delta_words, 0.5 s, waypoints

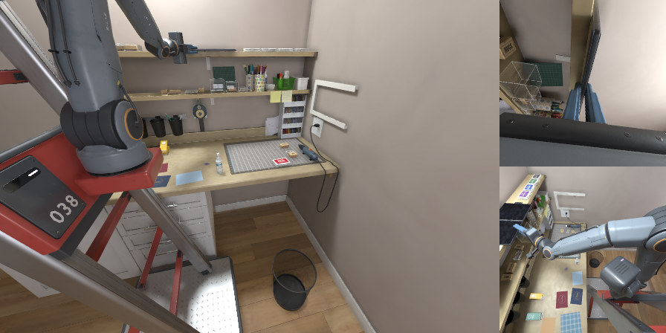R -305 -55 1174, 33 0 94, 0 -100 0, 10. Camera 1351, 0 51 86, 100 1 0

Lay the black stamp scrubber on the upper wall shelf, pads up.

R down 4 tipaway 0 open 28
